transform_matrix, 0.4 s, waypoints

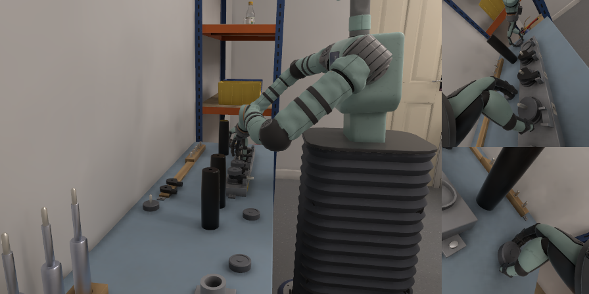R 467 -485 18, 0 0 -100, 98 18 0, 44, tips 12 11 105, 18 68 106, 3 68 106. L 404 -84 75, 0 -1 -100, -53 85 0, 62, tips 13 -3 105, 18 -76 106, 3 -78 105. Base. Camera 283 1220 451, 14 -96 -25, -99 -15 1
right matrix: -0.177 0.984 0.004 0.467 0.984 0.177 -0.004 -0.485 -0.005 0.003 -1.000 0.018; gripper: 0.044; thumb: 0.012 0.011 0.105; index: 0.018 0.068 0.106; middle: 0.003 0.068 0.106
left matrix: -0.848 -0.531 -0.003 0.404 -0.531 0.848 -0.006 -0.084 0.005 -0.003 -1.000 0.075; gripper: 0.062; thumb: 0.013 -0.003 0.105; index: 0.018 -0.076 0.106; middle: 0.003 -0.078 0.105
base: 0.000 0.000 0.000

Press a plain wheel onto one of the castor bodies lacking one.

right matrix: -0.186 0.983 0.003 0.467 0.983 0.186 -0.002 -0.484 -0.003 0.002 -1.000 0.026; gripper: 0.027; thumb: 0.017 0.053 0.089; index: 0.017 0.041 0.098; middle: 0.004 0.051 0.101
left matrix: -0.611 -0.792 -0.006 0.471 -0.792 0.611 0.001 -0.034 0.003 0.005 -1.000 0.101; gripper: 0.071; thumb: 0.013 0.002 0.105; index: 0.018 -0.081 0.106; middle: 0.004 -0.080 0.105
